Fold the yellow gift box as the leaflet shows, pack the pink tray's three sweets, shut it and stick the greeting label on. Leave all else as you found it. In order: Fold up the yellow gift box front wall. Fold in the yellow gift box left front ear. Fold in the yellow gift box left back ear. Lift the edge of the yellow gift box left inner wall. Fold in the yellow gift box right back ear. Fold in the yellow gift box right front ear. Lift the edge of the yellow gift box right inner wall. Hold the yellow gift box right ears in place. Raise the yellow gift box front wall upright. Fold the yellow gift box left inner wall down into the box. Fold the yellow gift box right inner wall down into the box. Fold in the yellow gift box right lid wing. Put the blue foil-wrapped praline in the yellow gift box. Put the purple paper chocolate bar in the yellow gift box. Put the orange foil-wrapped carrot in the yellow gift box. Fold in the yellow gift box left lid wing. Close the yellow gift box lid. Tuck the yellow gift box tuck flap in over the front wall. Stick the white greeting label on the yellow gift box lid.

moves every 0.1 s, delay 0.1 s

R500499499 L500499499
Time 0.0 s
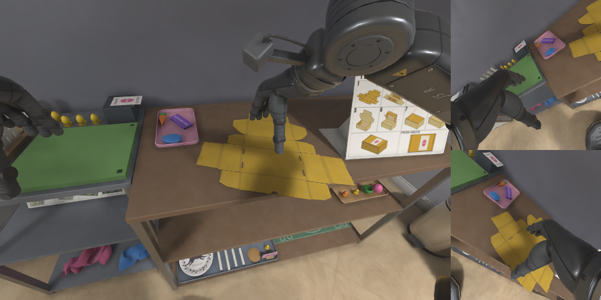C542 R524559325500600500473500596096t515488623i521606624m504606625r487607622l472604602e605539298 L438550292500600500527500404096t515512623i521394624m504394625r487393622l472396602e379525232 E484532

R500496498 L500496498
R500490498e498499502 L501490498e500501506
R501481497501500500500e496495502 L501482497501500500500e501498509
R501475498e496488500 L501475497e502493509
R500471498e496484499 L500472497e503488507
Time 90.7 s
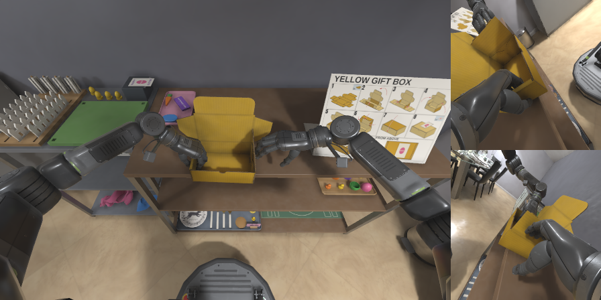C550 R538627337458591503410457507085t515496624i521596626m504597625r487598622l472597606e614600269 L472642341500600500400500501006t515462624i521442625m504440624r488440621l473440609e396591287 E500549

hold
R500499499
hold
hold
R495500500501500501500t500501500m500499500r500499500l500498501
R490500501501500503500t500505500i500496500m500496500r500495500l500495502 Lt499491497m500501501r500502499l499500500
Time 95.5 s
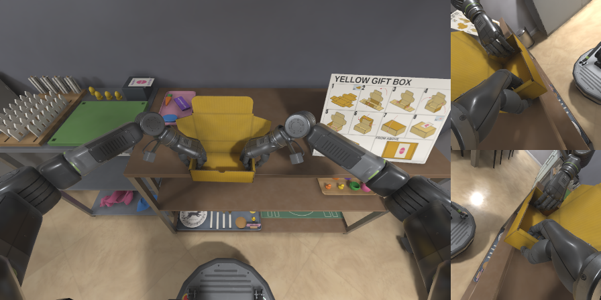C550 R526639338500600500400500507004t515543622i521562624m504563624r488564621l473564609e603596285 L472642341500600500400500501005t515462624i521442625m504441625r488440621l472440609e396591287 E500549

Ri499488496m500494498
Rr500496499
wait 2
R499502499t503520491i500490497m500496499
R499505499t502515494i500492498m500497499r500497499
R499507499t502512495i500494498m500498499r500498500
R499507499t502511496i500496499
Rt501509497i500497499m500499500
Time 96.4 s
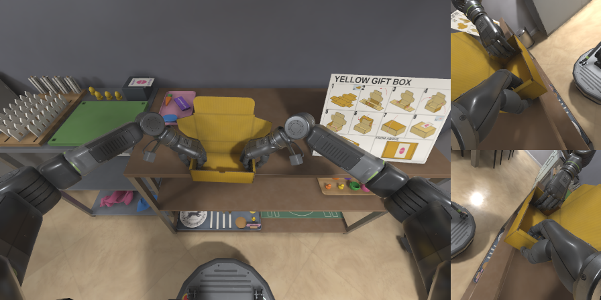C550 R526640338500600500400500507005t515542622i521561624m504563624r488563621l473564609e603596285 L472642341500600500400500501005t515462624i521442625m504441625r488440621l472440609e396591287 E500549

Rt501508497
Rt501508498i500498500m500500501l501500500
Rt501507498
Rl500499500
R499500499t501509497i500497499m501498499l499499500 L500500498t502487496i500507498m501504498
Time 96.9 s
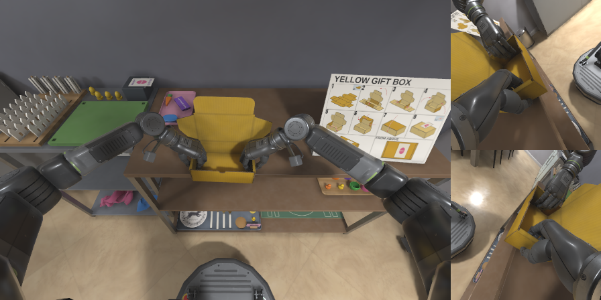C550 R526641338500600500400500507006t515542623i521562624m504563625r488563621l473564609e603597285 L472642341500600500400500501005t515462624i521442625m504441625r488440621l472440609e396591287 E500549

R499495499t501510497i500496499 L500495499t503487495
R502491501500499500500 L503491499500499500500t503486495i500508497
R508490503500497500500l500499500 L508490497500497500500t502486495
R510492503500497500500t501511496i500495498m500498499 L510492496500496500500
R507496501l501498499 L507496497
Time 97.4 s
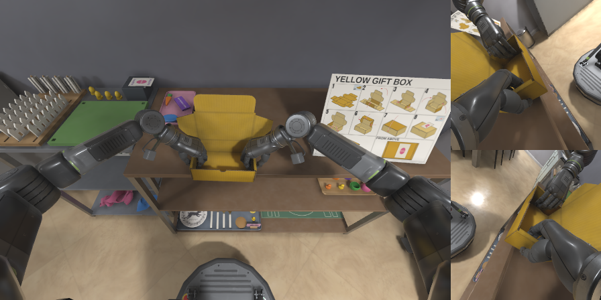C551 R527639339500600500400500505006t515542623i521562624m505563624r488563621l473563609e604596285 L473640340500600500400500499005t515462624i521442625m505441625r488440621l472440609e396590287 E500549

hold
R500499499500500500500i499495499
Rl501500500
hold
hold
Rt502510496 L500498498
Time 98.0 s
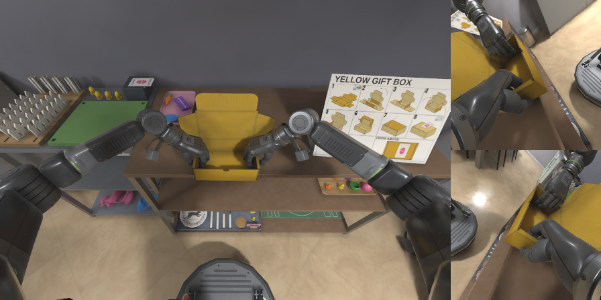C551 R528638339500600500400500503006t515542623i521562625m505563624r488563621l474563609e604595285 L474639340500600500400500497005t515462624i521442625m505441625r488440621l472440609e397590287 E500549

R500498499l499500500 L500498497
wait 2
Rr500497499l500499500
Rm500498500
hold
B507500500
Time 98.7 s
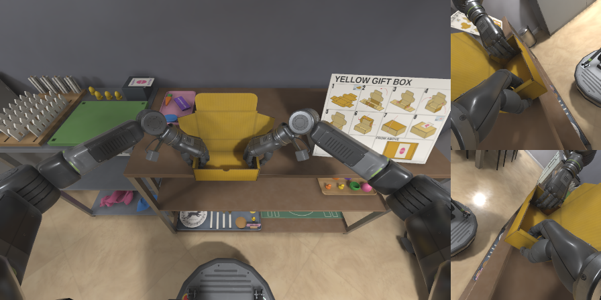C551 R528638339500600500400500503006t515542623i521562625m505563624r487563621l473564609e604595285 L474639339500600500400500497005t515462624i521442625m505441625r488440621l472440609e396590287 E500549

B520501500
B533502501
B540503501
Rl501499500 B538503501
B526502501
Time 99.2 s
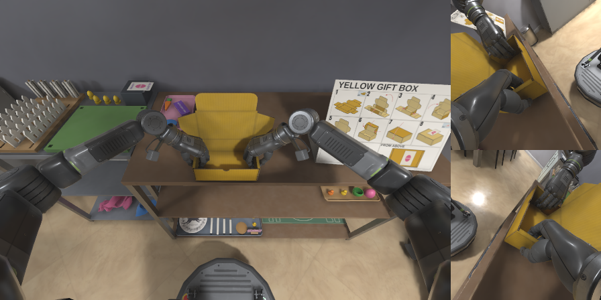C550 R528638340500600500400500503006t515542623i521562625m505563625r487563621l473564609e604595286 L474639340500600500400500497005t515462624i521442625m505441625r488440621l472440609e396590288 E500549

hold
hold
hold
hold
Rl500499499
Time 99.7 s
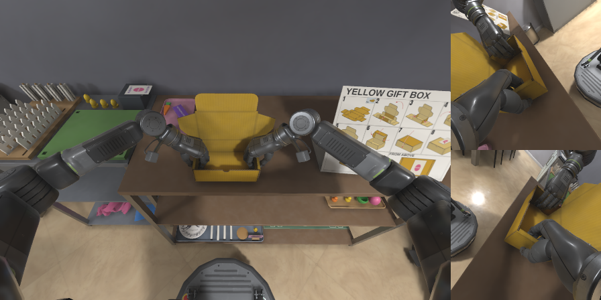C550 R528637339500600500400500503006t515542623i521562625m505563625r487563621l474563609e605595285 L474638339500600500400500497005t515461624i521442625m505441625r488440621l472440609e395590287 E500549

hold
hold
Rl499500500
hold
hold
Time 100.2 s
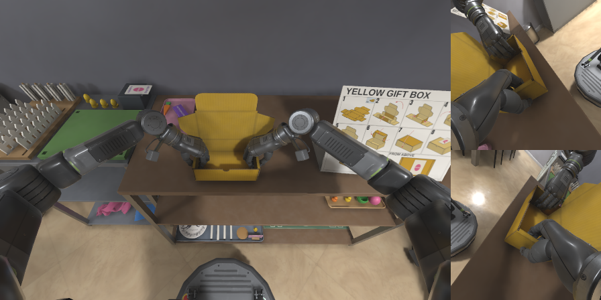C551 R528638339500600499400500503006t515542623i521562625m505563625r487563621l474563609e604595284 L474639339500600499400500497005t515462624i521442625m505441625r488440621l472440609e396590287 E500549

hold
R500505500l501500500 L500505500
R500509499 L500509499
R500508498t501510497r500498499 L500508499
Rm500497499l499501500
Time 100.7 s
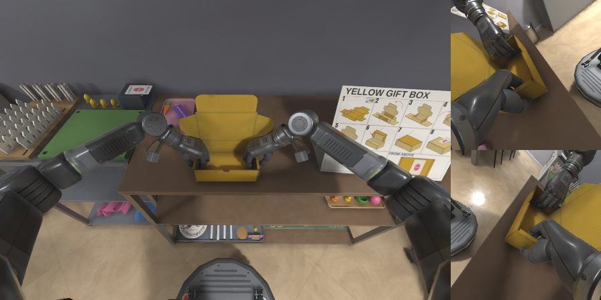C551 R528640339500600499400500503006t515542623i521562625m505563625r487563621l474564609e604596284 L474641339500600500400500497005t515462624i521442625m505441625r488440621l472440609e396591287 E500549

hold
Rt502511496i500494498
hold
Rt501506498i500497499m500498499r500499500 Lt501493498i500504499m500502499
R500498500t499500500i499500500m500499500r500499500 L500498499t500501500i500501500m500501500r500501500
Rt500499500i500501500m500501500r500501500l500501500 Li500499500m500499500r500499500l500499500
R500497499t500498500i500502500m500502500r500502500l500502500 L500497499t500501500i500498500m500498500r500498500l500498500
R500488499t500498500i500502500m500503500r500503500l500503500 L500488499t500501500i500498500m500497500r500497500l500497500
R500470499t500497500i500503500m500503500r500503500l500503500 L500472499t500502500i500497500m500497500r500496500l500496500
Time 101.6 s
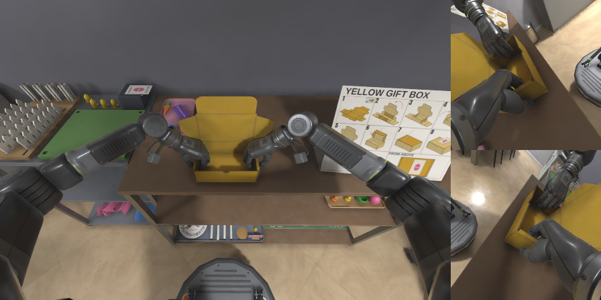C550 R528640339500600500400500504009t515540624i521563625m505564625r487564621l473566609e604596284 L474642339500600500400500497009t515464624i521441626m505440625r488439621l472439609e397591287 E500549

R503456500t500487500i500509500m500508500r500508500l500508500 L501459499t500510500i500493500m500492500r500491500l500492500
R508452500t500481500i500514500m500513500r500512500l500513500 L504454499500499500500t500515500i500487500m500487500r500486500l500488501
R521460502499502501500t500478500i500518500m500517500r501513501l500517500 L516463500500497500500t500519500i500484500m500484500r500485501l500485501
R538471505498503503500t500479500i500519500m500518500r501515501l500517500 L534477501500493500500t500519500i500483499m499483500r500483501l500483500
R552481508497505504500t500480500i500518500m500518500r500518500l500515498 L548493502500491500500m499489500r500489500e526499520
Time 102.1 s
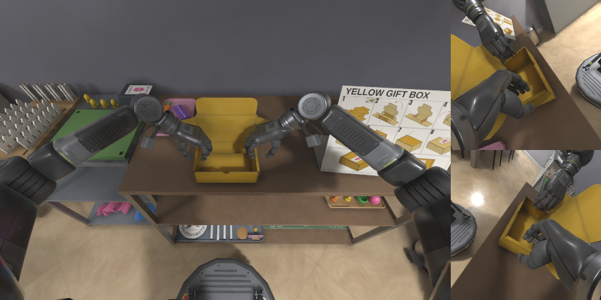C550 R532622340500600500400500504042t515522624i521578625m504578625r487577622l473581609e607589286 L477625340500600500400500495037t515478624i522427626m505426625r487424621l472425610e396585290 E500549

R558485509496505504500t500482500i500514501m500516500r500519499l500512496 L551505502500491500500t500507500m499495500r500496500
R554485515496505503500i500509500m500509500r500512499l499507497 L538520501500493500500
R546484524496506502500i500502500m500502500r500504500l499503499 L519536499501496500500r500501500
R531485537496507500500i500498500m500498500r500498500l500499501e489484520 L503545499
R514488549496506498500l500499501 L497543499
